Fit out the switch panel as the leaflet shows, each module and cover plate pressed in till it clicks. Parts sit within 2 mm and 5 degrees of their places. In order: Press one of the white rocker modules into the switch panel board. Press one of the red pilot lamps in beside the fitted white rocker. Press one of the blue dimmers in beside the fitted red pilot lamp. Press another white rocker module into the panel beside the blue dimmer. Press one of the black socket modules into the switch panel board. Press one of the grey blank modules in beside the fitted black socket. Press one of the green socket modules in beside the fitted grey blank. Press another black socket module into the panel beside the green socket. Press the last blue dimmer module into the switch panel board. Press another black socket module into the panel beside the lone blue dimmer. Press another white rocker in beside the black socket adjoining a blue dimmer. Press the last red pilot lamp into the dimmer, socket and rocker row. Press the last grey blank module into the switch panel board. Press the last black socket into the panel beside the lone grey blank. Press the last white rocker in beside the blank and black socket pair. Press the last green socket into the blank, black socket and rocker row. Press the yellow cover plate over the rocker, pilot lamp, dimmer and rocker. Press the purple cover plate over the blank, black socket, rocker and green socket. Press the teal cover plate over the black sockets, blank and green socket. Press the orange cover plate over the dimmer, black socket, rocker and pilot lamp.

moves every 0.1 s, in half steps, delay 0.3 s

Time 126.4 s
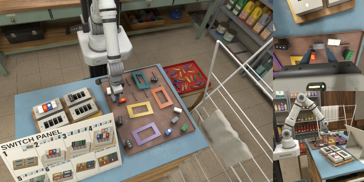C554 R491717395500600500462500592050e472587452

hold
hold
R498504501
R496510501
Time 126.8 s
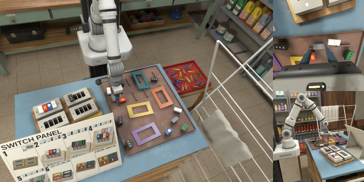C554 R491718395500600500462500592050e472588452

R497514500
R498516501
R500516500
R500514500
R500510500
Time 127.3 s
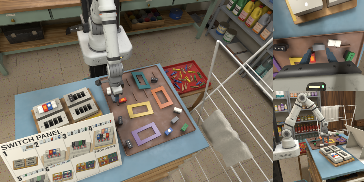C554 R490719395500600500462500592050e473588450

R498508501
hold
R500500500
hold
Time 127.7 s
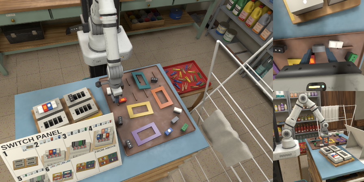C554 R490723395500600500462500592050e473590448

hold
R500500500500500500484
hold
hold
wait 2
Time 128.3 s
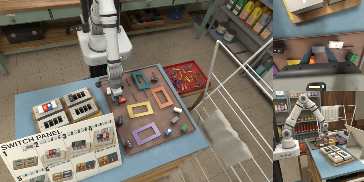C554 R490723395500600500462500592050e473590448

hold
R500496500
R498476501
R494452500
R482428500500498500500
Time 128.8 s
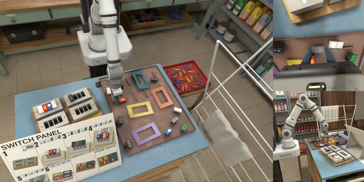C554 R490723395500600500462500592043e473590448

R466416498500496500500
R439420494500494500500
R417434493501494502500
R398456493501492502500
